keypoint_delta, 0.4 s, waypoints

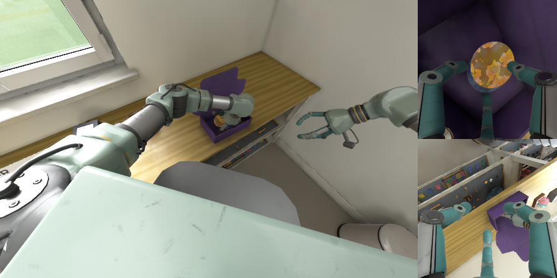R 392 484 321, -56 82 13, -78 -58 25, 62, tips 0 -39 147, 34 20 146, -34 19 146. L 90 630 486, -20 91 35, -46 -40 79, 76, tips 0 46 147, 40 -23 147, -40 -23 147. Base. Head 15 59. Camera 664, 0 86 51, 100 0 0

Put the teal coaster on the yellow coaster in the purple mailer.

R500500500504503499497498501t500500500i500500500m500500500 L500422499498498503503502496t500500500i500500500m499500500 B500500500 E499500
